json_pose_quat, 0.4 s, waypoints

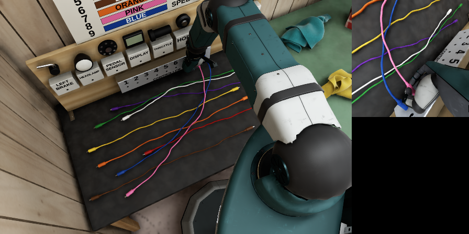R 406 -496 57, -23 -66 -71, 63 46 -62, 2, tips 18 33 107, 19 56 107, 7 46 63. Base. Camera 188 181 990, 21 -39 -90, -92 -39 -4
{"arm": {"position": [0.406, -0.496, 0.057], "rotation": [0.027, 0.360, 0.853, -0.378], "gripper": 0.002, "thumb": [0.018, 0.033, 0.107], "index": [0.019, 0.056, 0.107], "middle": [0.007, 0.046, 0.063]}, "base": [0.000, 0.000, 0.000]}

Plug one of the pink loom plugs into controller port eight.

{"arm": {"position": [0.410, -0.498, 0.054], "rotation": [0.025, 0.351, 0.858, -0.375], "gripper": 0.000, "thumb": [0.018, 0.042, 0.104], "index": [0.021, 0.045, 0.099], "middle": [0.007, 0.045, 0.062]}, "base": [0.001, 0.000, 0.001]}
